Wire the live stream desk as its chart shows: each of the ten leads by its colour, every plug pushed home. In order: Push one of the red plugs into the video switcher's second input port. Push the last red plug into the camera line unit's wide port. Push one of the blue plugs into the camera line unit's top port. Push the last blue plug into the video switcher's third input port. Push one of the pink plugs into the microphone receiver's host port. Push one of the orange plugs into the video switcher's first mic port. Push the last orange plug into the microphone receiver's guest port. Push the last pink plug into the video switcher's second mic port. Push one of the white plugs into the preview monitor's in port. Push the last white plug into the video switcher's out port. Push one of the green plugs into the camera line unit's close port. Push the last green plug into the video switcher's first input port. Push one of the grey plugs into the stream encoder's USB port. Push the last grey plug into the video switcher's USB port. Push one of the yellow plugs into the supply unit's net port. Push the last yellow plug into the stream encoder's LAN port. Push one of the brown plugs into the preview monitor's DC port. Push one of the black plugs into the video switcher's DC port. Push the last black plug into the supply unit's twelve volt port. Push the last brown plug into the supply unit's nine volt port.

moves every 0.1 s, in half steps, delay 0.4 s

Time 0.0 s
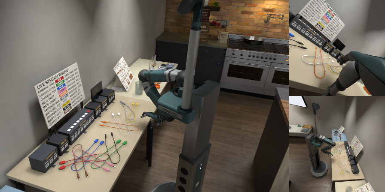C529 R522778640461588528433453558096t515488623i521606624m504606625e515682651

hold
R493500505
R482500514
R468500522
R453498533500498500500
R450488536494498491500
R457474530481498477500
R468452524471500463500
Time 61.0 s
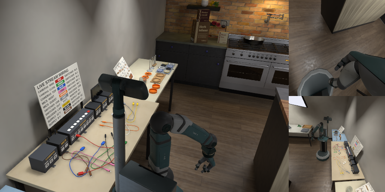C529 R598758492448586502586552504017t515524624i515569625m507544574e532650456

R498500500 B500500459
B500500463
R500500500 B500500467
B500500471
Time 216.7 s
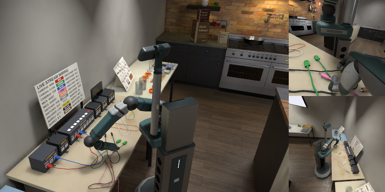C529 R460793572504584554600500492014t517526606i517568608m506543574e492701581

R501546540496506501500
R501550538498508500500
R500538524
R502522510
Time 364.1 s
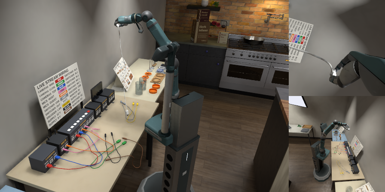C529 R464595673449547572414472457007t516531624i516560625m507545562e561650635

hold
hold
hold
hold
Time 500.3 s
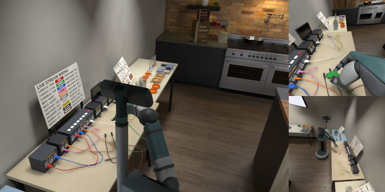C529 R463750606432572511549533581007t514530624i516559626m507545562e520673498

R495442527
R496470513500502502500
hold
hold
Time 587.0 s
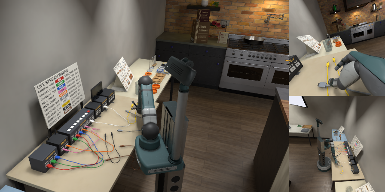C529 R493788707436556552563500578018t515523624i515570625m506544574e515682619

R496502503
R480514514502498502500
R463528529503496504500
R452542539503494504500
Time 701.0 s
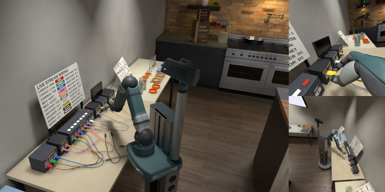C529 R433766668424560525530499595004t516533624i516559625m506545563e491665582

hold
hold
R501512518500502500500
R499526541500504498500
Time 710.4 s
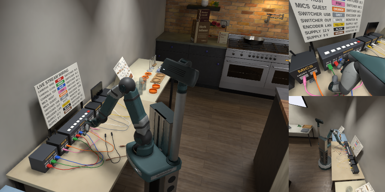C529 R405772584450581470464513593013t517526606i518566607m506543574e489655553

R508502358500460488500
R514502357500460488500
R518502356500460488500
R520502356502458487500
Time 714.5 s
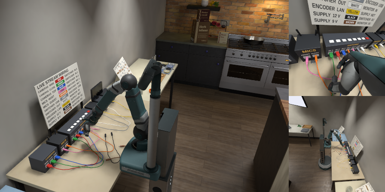C529 R412774587480589459458530585015t517526606i517568608m506543574e491653560

B499499474
B499499484
R498500498500498500500 B499499493
B495499493
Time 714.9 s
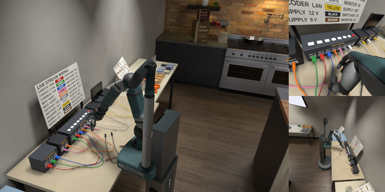C529 R419774603474589462471530591015t517526606i517568608m506543574e493653565

R500500500500500500500 B486499484
B476500468
R506496499 B467501450
R502498502 B459502437
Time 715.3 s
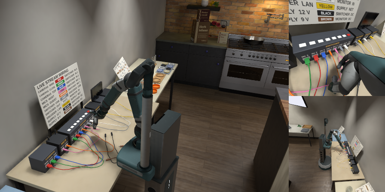C529 R421774607473589463474530592015t517526606i517568608m506543574e494653567

B451503428
B445504421
R504498499 B440505416
B437506413
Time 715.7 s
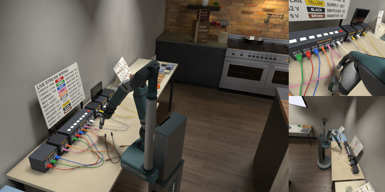C529 R436774609470589465481530593015t517526606i517568608m506543574e504653564

B437507414
B438507418
B440506424
B444506431
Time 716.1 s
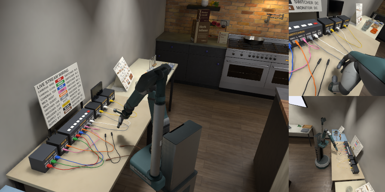C529 R472774613464589472502530595015t517526606i517568608m506543574e527653555

B450505438
B458504451
R498502500 B467504463
B477503475
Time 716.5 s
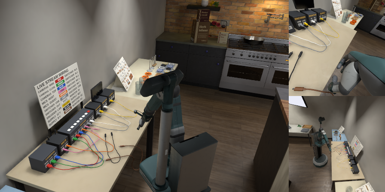C529 R510774608458589482524530592015t517526606i517568608m506543574e550653539

R498500502 B487503489
R496500503
hold
hold
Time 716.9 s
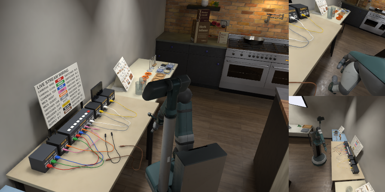C529 R534774600456589489538530587015t517526606i517568608m506543574e564653525

hold
hold
hold
hold
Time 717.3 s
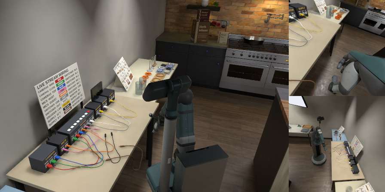C529 R534774599456589488538530587015t517526606i517568608m506543574e566653522

hold
hold
hold
R475504486504492501500 B500500500
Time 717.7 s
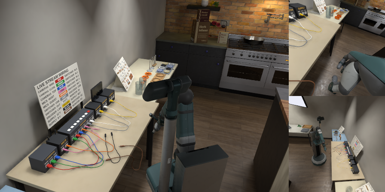C529 R535774599456589489538530587015t517526606i517568608m506543574e566653522

R448508471509484502500
R416512455513476506500
R389518441516468507500
R376522436516464509500
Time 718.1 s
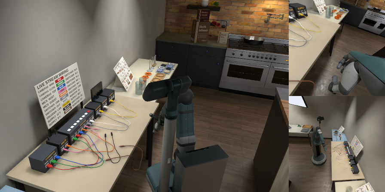C529 R535774599456589489538530587015t517526606i517568608m506543574e566653522

R373524432516464511500
R373524430515464514500
R373526430513466514500
R371526429513466516500
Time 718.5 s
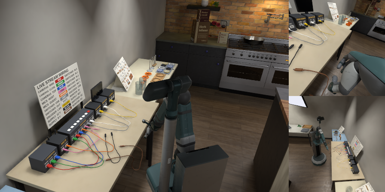C529 R516777589455588488518522596015t517526606i517568608m506543574e562654521

R373528430513468516500
R382532433511470516500
R393536439509474517500
R427536457506484511500
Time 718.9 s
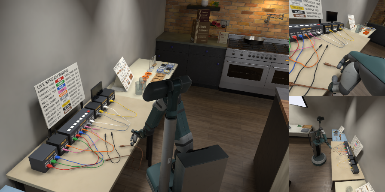C529 R490783575451586486491511599015t517526606i517568608m506543574e551657524

R461530477503492507500
R484516489
hold
hold
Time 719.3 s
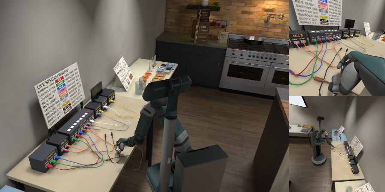C529 R467790563446582482471502596015t517526606i517568608m506543574e534665527

R500500498
hold
hold
R482518493500496498500
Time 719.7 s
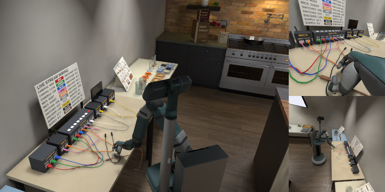C529 R464793561444581482469500595015t517526606i517568608m506543574e528669529

R465538488500492498500
R457552486502490498500
R461556485502490498500
R475544488
R489526496
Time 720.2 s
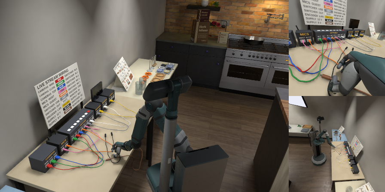C529 R461795560445581480466500594015t517526606i517568608m506543574e527670529

R498510498
hold
Rm501500502
hold
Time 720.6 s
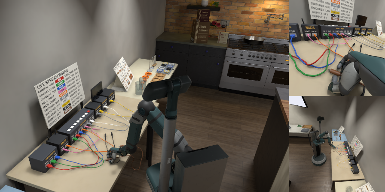C529 R454806557447582478461500592015t517526606i517568608m506543574e517679531

hold
Rt500503500i500496500
Rt500505500i500495500
Ri500495500m499500501
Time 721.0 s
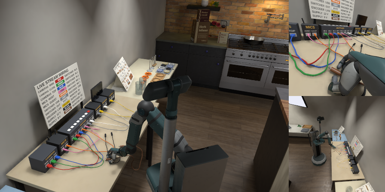C529 R454806557447582478461500592015t517526606i517568608m506543573e516680531

Rt501503500i501495500
Ri501495500
Rt501501500i501495500
Rt500502500i500495500
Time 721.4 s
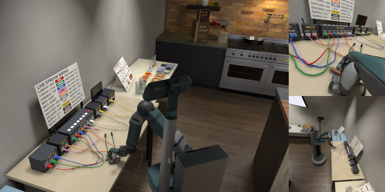C529 R454806557447582478461500592010t517529606i517565608m507543573e516680531

Rt499503500i500495500
Rt499504500i500495500
Rt500501499i500498498
Rt501506496i501493495m500500499
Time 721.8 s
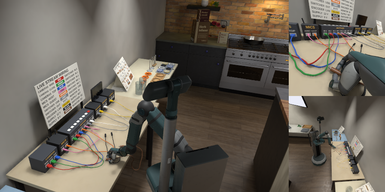C529 R454806557447582478461500592005t518531606i519559608m506543573e516680531

Rt502512493i503488492m500500497
Rt502514493i503487492
Rt501514493i503486492m500500497
Rt501511495i502489495m500500497
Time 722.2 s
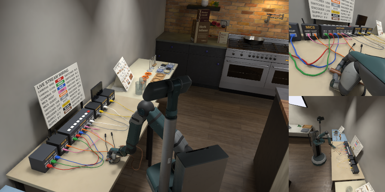C529 R454806557447582478461500592003t517532607i518557608m506543573e516680531

Rt501509496i502491496m500500497
Rm500500497
Rt500507497i501492496m500500497
Rt500506497i500493496m500500497
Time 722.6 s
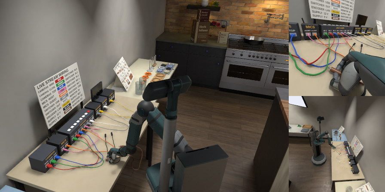C529 R454806557447582478461500592000t518534605i519556607m506544570e516680531

R496488499m500500497
R491476496500498500500t501507497i502492496m500501498
R487466494t501506497i502493496
R487466494500498500500m500501499
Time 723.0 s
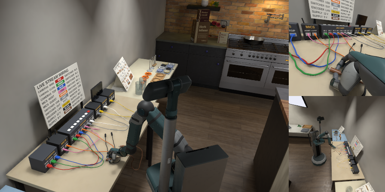C529 R454806557447582478461500592001t518534606i519556608m506544566e516680532

R491476496500498500500
hold
hold
hold
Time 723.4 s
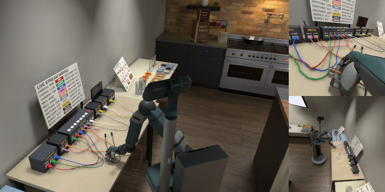C529 R452801556447582477460500592001t518534606i520557608m506544563e518677530

hold
R496486501
R493470505
R495448517500502502500
R500432533500506502500
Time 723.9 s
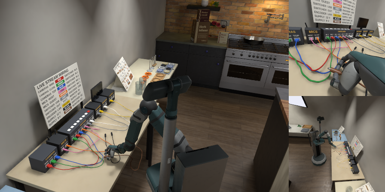C529 R451799556448582477460500592001t518534606i520557608m506545563e520675528

R507422550500510502500
R514418565500512502500
R518416572502514500500
R518414574500514500500
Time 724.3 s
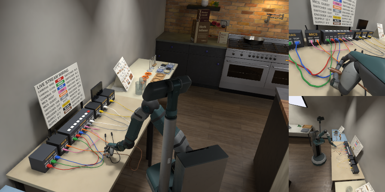C529 R450793558447582477460500592001t518534606i520557608m506545563e523671527

R517412570500514500500i500492496
R514410566500512500500
R512406563502510500500i500493496
R511404559502510500500t501506497
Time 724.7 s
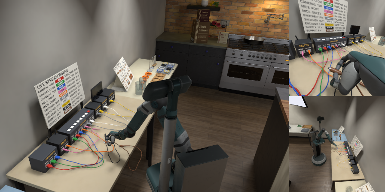C529 R453775570444581483469499595001t518534606i520557608m506545563e535663524

R511402557500510500500
R510400555500508500500
R510400555500508500500
R510400553500508500500
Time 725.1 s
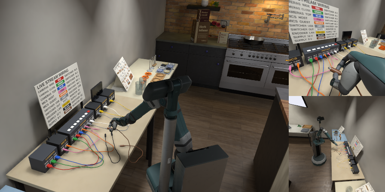C529 R455756585443581488477499597001t518534606i518556608m506545563e546657521

R509400549500508500500
R508398543500506500500
R506396533502504500500
R504392520502502502500
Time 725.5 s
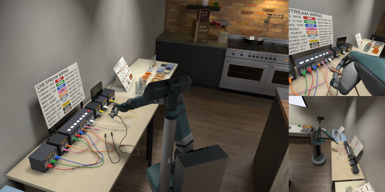C529 R457734596442581492484499599001t518534606i518557608m506545563e552655518

R503390507505502505500
R502388502510500508500
R502388500512500512500
R502388500515500514500
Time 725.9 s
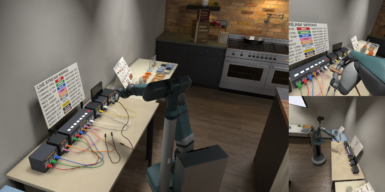C529 R458712605442581494489499599001t518534606i518557608m506545563e555654517

R502390500517500515500
R502390498517500515500
R502390498517500517500
R502390498517500517500
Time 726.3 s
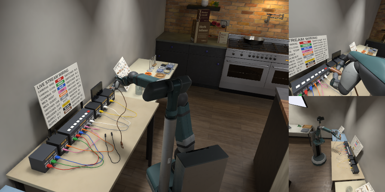C529 R459687607437578500490492599001t518534606i518557608m506545563e558653514

R502388498517500517500
R502388498517500517500
R502390498515500515500
R502392498515500515500
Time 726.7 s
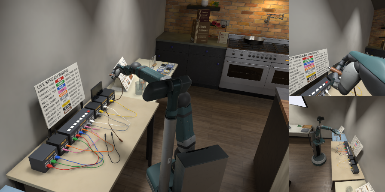C529 R459663607429570509491479597001t518534606i518557608m506545563e561652511

R502392500517500517500i502492496
R502390500517500517500t501508497i502491495
R502390500517500517500t501509496i502489494
R500396500517500517500t501511495i502488493
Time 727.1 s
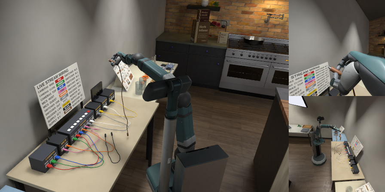C529 R459638606421560517494466594001t518534606i518557608m506545563e561652512

R500416500515500514500t502513494i503487492
R500442500510500510500t502514492i503486491
R500472500
R500490500t501514493
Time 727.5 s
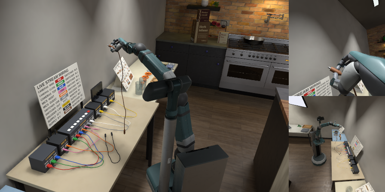C529 R459614606415547524499454589001t518534606i519556608m506545563e557653516

R500498500
hold
hold
hold
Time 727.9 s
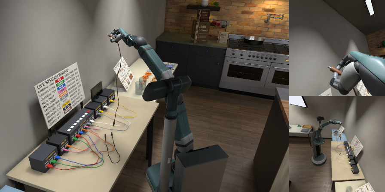C529 R459601606412539527503448585001t519534606i519556608m506545563e552655520

hold
hold
hold
B501500500
